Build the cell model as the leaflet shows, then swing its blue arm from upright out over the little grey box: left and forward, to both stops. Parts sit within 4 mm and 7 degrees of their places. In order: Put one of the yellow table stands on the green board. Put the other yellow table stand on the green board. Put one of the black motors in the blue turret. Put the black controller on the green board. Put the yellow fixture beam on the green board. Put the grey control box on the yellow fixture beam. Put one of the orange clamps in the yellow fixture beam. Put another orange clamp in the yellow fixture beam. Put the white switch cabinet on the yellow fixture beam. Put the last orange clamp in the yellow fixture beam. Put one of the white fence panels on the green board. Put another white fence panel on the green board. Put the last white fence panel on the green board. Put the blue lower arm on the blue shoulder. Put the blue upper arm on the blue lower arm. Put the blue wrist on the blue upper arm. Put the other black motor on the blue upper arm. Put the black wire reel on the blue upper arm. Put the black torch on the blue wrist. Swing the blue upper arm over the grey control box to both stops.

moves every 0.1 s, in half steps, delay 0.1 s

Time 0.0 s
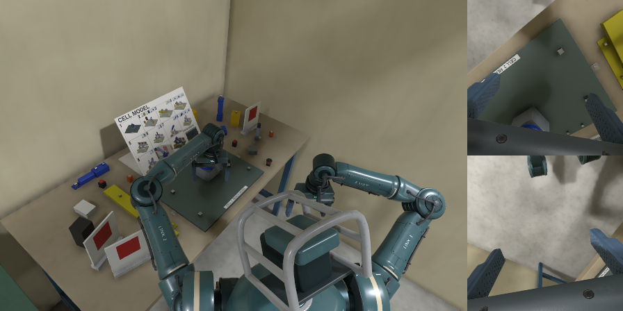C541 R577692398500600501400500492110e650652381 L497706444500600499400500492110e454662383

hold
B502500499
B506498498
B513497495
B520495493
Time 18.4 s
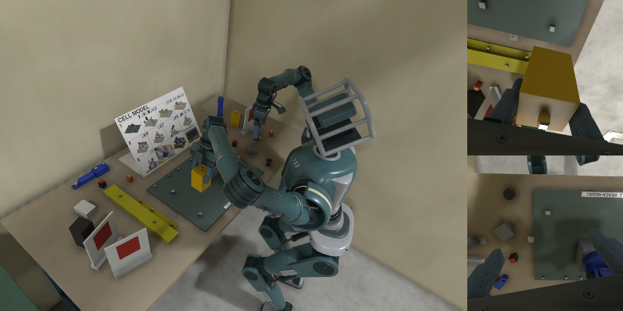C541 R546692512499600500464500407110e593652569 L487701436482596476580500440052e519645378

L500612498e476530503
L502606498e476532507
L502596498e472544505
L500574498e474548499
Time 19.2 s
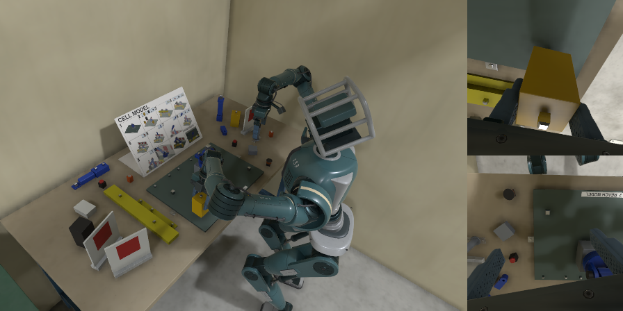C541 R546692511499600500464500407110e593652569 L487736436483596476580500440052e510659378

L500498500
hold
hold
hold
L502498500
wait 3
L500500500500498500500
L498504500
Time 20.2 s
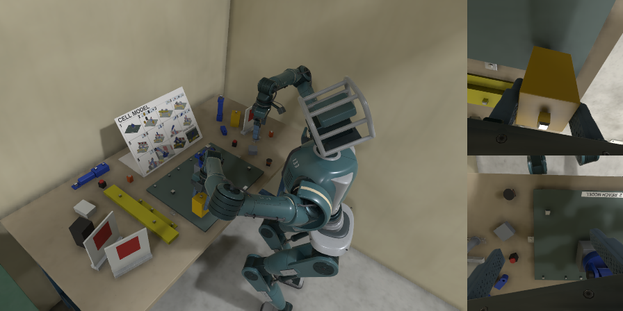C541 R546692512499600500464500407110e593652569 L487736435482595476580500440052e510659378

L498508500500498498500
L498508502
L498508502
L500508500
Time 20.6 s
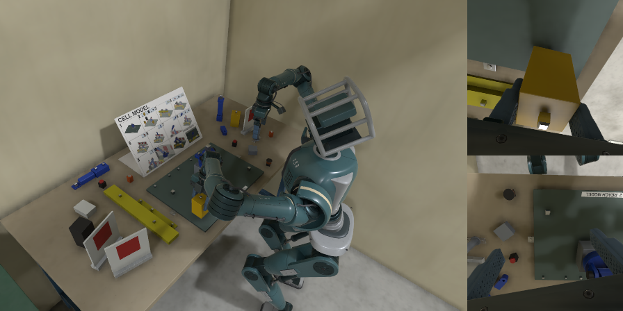C541 R546692512499600500464500407110e593652569 L487738436484596476581499442052e509660379

L500510500
L500510500
L500508500
L500508500
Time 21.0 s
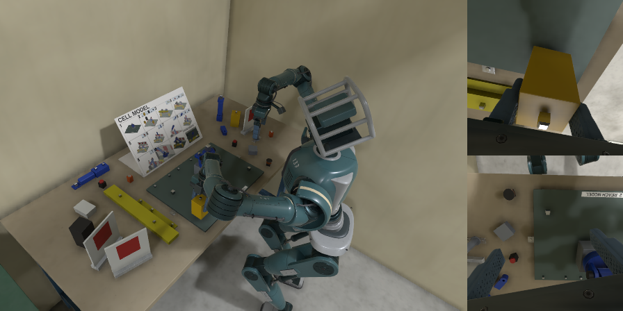C541 R546692512499600500464500407110e593652569 L487740436484596476581499441052e509661379

L500508500
L500510500
L500510500
L502510500
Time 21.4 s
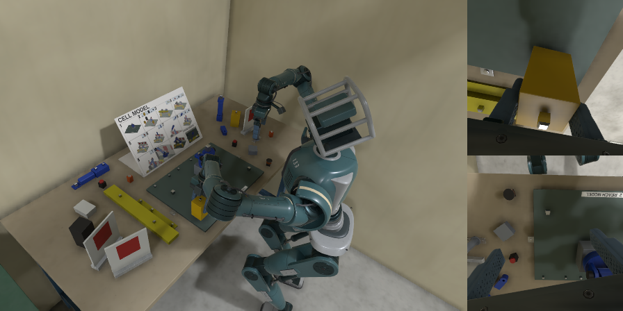C541 R546692512499600500464500407110e593652569 L486742436484596476581499442052e508662379

L502508500
L500508500
L500510500
L500510500
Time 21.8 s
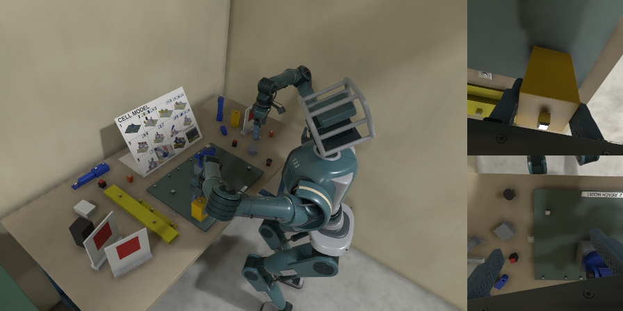C541 R546692512499600500464500407110e593652569 L487744436483596476581499441052e508663380

L500508500
hold
L500500500
hold
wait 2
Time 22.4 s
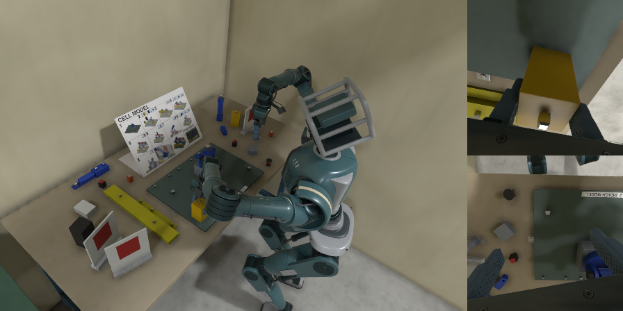C541 R546692512499600500464500407110e593652569 L487745436483596476581499441052e507663380

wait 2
R495504522500504500468 L500500500500500500523
R491508548500510500500
R486512578500518500500
R482514598500524500500 L500496500
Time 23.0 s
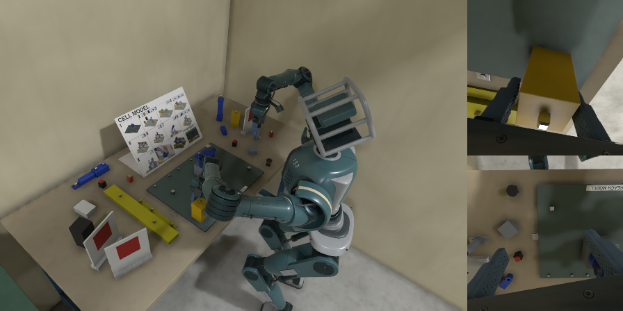C541 R545693516499600500460500408099e595654571 L487745436483596476581499441063e507663380

R477516608500532500500e539532527 L500478500
R477518612502536500500e536526521 L500458500
R477516612502540500500e530526519 L500434498
R479516612502542500500e522524515 L498420494500498500500
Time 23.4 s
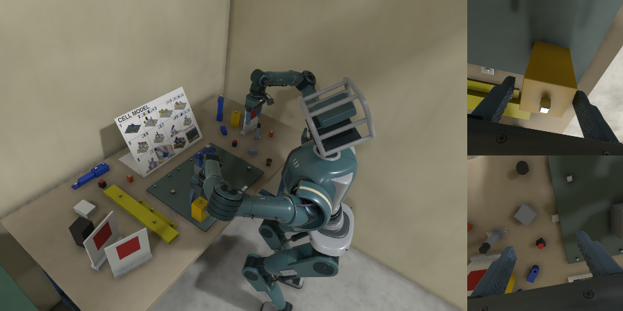C541 R540697541499600500439500421078e603661577 L487739435483596476581499441075e508662379

R477518612502544500500e516520510 L489426474500492500500
R477518612502546500500e510516508 L477446449500486500500
R477516612502546500500e502514506 L466466425500480500500
R477516612502548500500e496512504 L460478411500474500500
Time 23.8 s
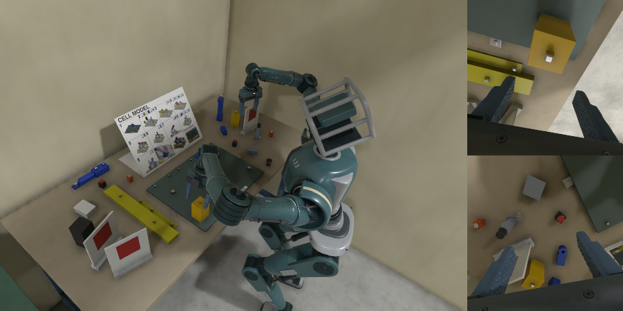C541 R536700564500600500417500445078e607666580 L483725428485596475585500447075e513657373

R477518612502548500500e488506500 L456486403500470500500
R477520612502546500500 L456492403498468500500
R475524609502544500500 L456494401498466500500
R475532607502542500500 L456494403498464500500
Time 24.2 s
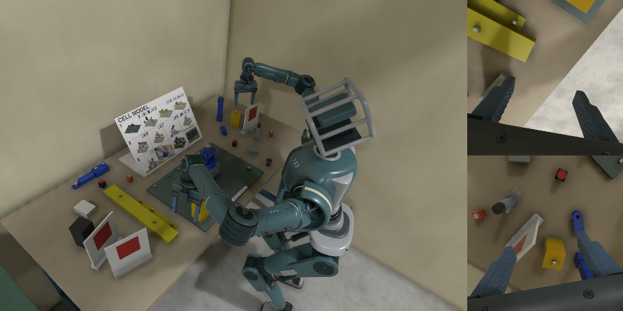C541 R531704587500600500403500475078e605667580 L475722408491596472594499467075e518661360

R478546602502540500500 L456494403500464500500
R480558594502536500500 L456492403500464500500
R484570574502530502500 L456492403498466500500
R487576554502526502500 L458496403498468500500
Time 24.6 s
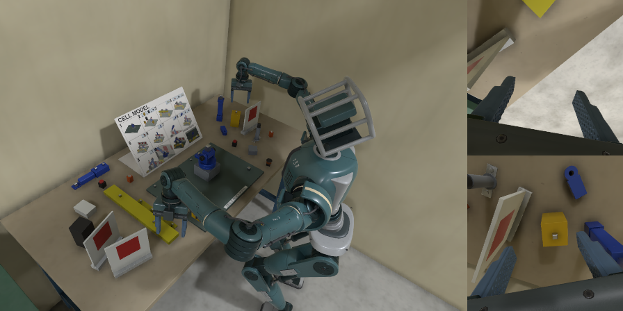C541 R527713606501600499400501500078e596671579 L467721390498596472599499490075e522666353

R491568530502518500500 L458502403498470502500
R496548512502510500500 L458508409498474502500
R498524504 L468522429498482500500
L479530454500488500500
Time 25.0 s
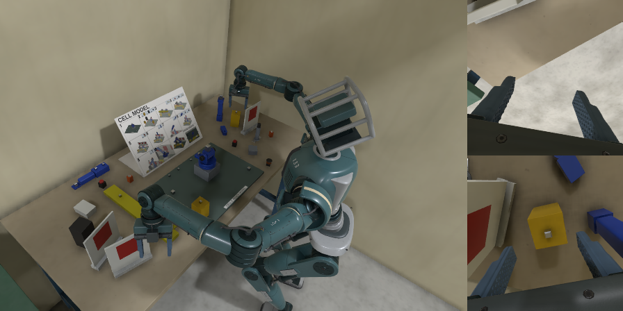C541 R526727613500600500401500514078e592677579 L457722368505596471599499514075e522669350

R498502500 L489522478
hold
L500500502
hold
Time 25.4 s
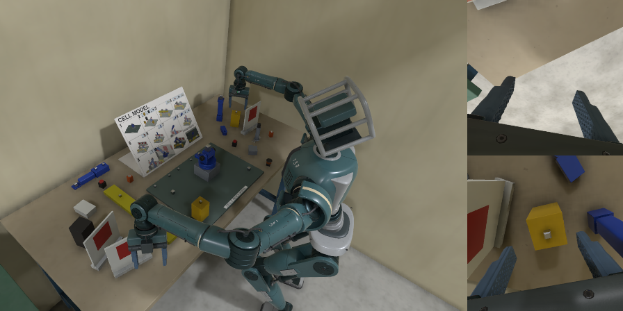C541 R525727614500600500401500514078e592677579 L455725363506596471599499517075e522671350

R500504498
R496526496500502502500
R492552496
R494570498500500502500
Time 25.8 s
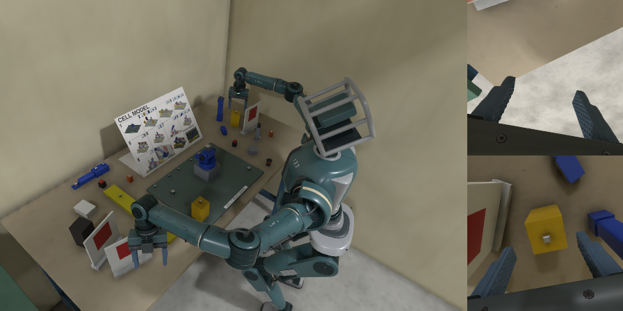C541 R525731613499600500401499515078e593678580 L455725363506596471599499517075e522671350

R498572498
R500558500e500516502
R500540500
R500518500
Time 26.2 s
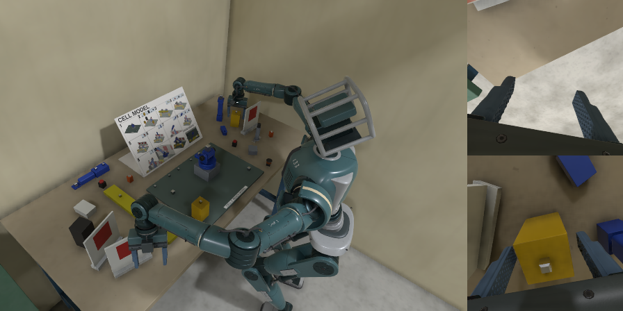C541 R524744613499600500401499515078e593683581 L455725363506596471599499517075e522671350

R500506500
hold
hold
R500500500500500500469
hold
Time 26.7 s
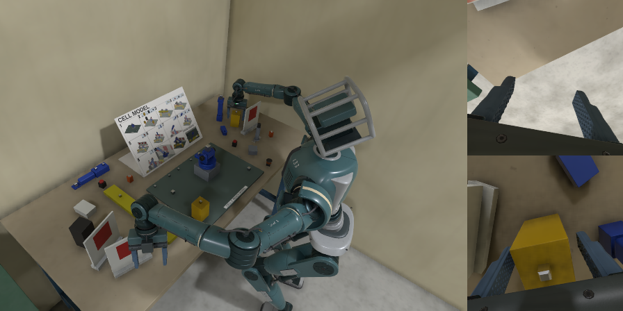C541 R524746613499600500401499515078e592684581 L455725363506596471599499517075e522671350

hold
hold
hold
hold
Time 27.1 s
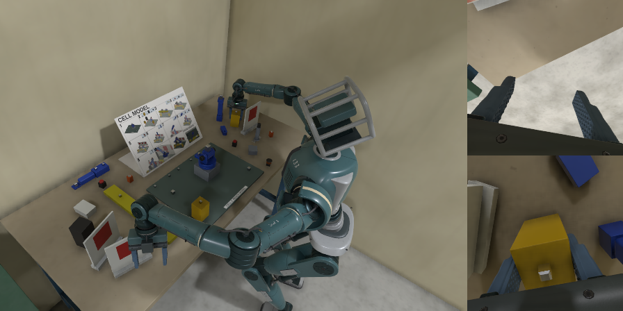C541 R524746613499600500401499515052e592684581 L455725363506596471599499517075e522671350

R500496500
R500478500
R500454498500498500500
R498424492500492500500
R496406484500484500500
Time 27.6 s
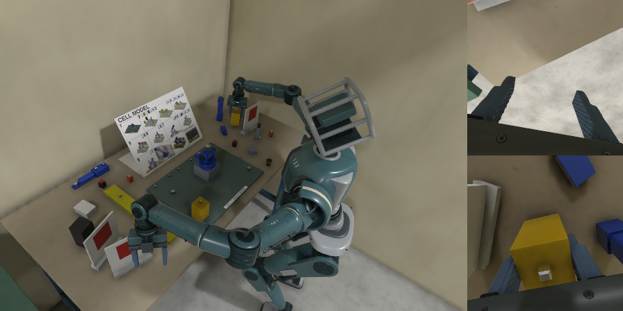C541 R524741613499600500401499514052e593682580 L455725363506596471599499517075e522671350

R493398466500480500500
R491406448500478500500
R488422428500474500500
R486442412500472500500
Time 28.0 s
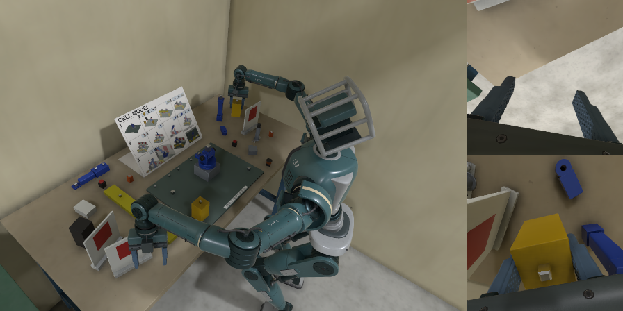C541 R523722606498600500400498501052e594675580 L455725363506596471599499517075e522671350

R484464400500472498500e504472492
R484482394498470500500
R487496390498468500500
R491502390498468500500
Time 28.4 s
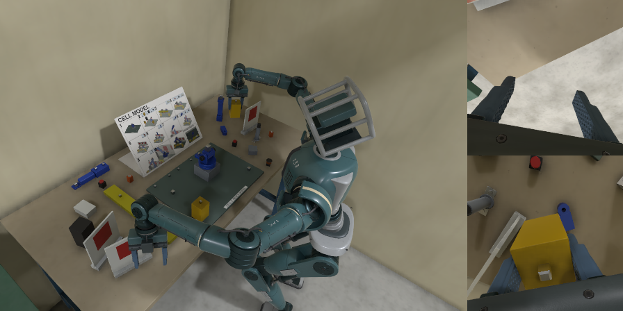C541 R520713586499600501402499480052e595669578 L455725363506596471599499517075e522671350

R499506390500468500500
R507510388500466500500
R517512390498466500500
R523514392498468500500e494492496
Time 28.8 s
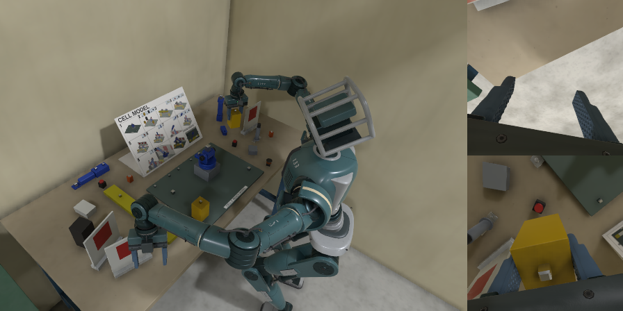C541 R520714563499600501410499457052e594669578 L455725363506596471599499517075e522671350

R530518397498468500500e496490496 Le498506500
R538520397498468498500
R546522401498472498500
R548524403500474500500
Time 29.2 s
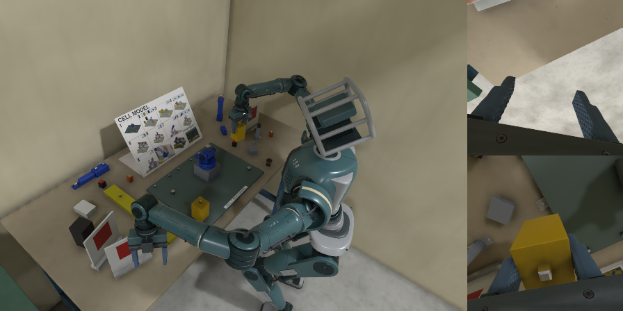C541 R526718541499600500422499437052e593667577 L455725363506596471599499517075e522672350

R550528405500474500500
R548532407498476500500e476494487
R544542419498482500500e470498485
R536550435498486500500e468504487
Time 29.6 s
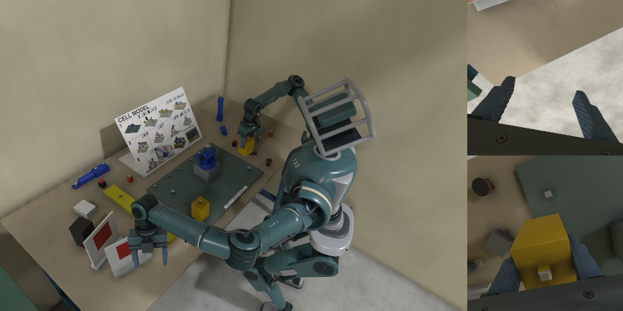C541 R537724521499600501436500424052e589666575 L455725363506596471599499517075e522672350

R521550462498490498500
R506540486
R502522498
hold
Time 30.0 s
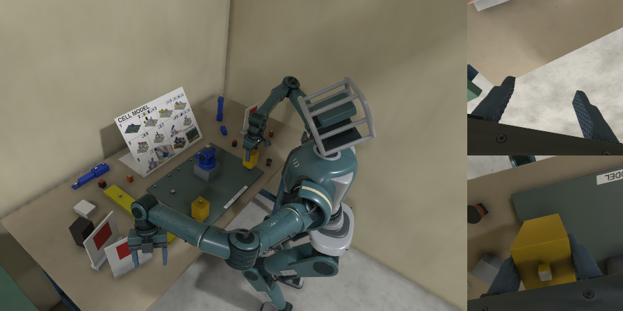C541 R542734512500600500441500419052e584668573 L455725363506596471599499517075e522672350

R500500500
hold
hold
R500504500
R500508502500500502500
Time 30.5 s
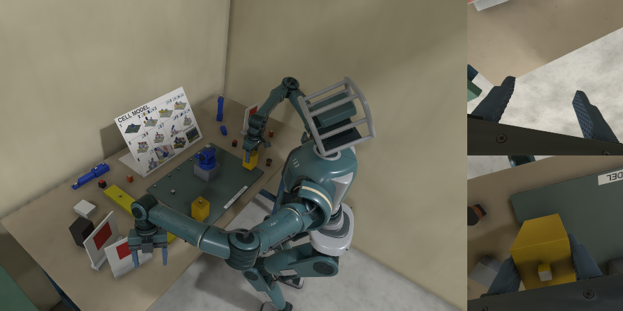C541 R542735512499600500441500419052e584669574 L455725363506596471599499517075e522672350

R500512502
R498510502
R500510500
R500510500
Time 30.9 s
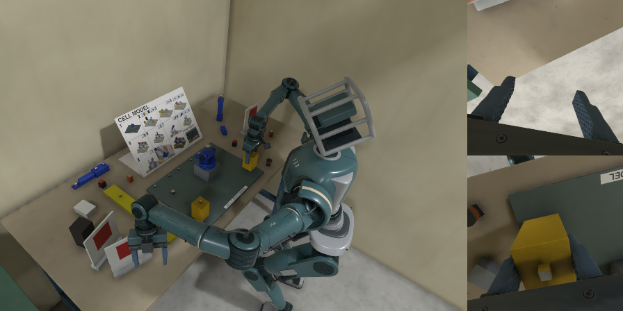C541 R542738512499600500441499419052e584670574 L455725363506596471599499517075e522672350

R500510500
R500508500
R500508500
R498510500
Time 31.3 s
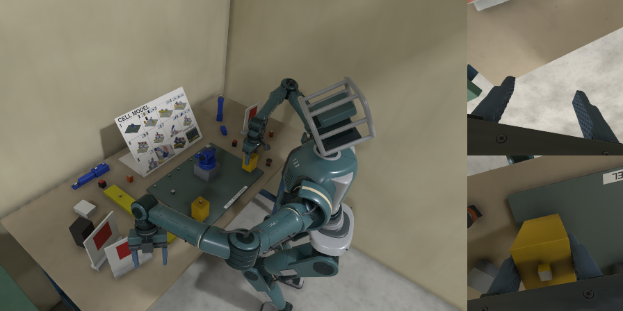C541 R542740512499600500441499419052e583671574 L455725363506596471599499517075e522672350

R498510500
R500508500
R500508500
R500510500
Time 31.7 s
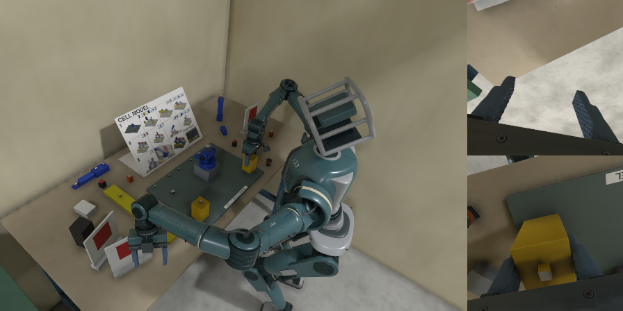C541 R542742512499600500441499419052e583672574 L455725363506596471599499517075e522672350

R498510500
R498510500
hold
R500500500
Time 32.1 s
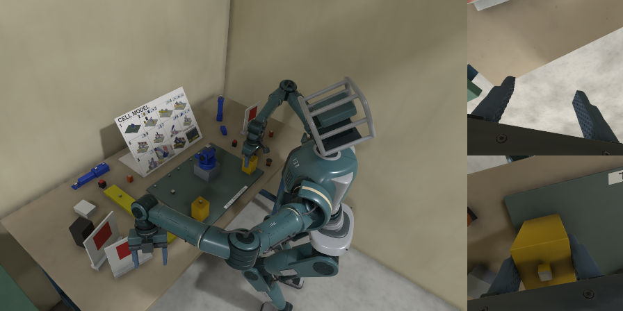C541 R542744512499600500441500419052e582673574 L455725363506596471599499517075e522672350

hold
hold
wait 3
R498500500500500500520
hold
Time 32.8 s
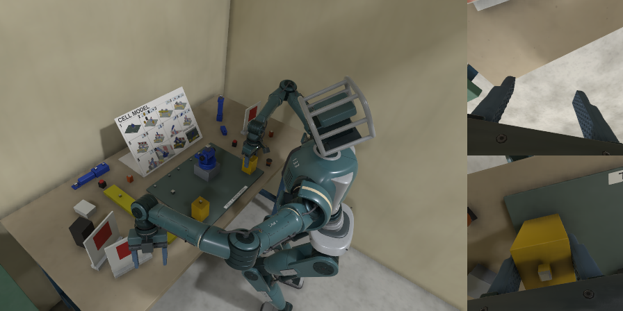C541 R542744512499600500441499419052e582673574 L455725363506596471599499517075e522672350

hold
hold
hold
hold
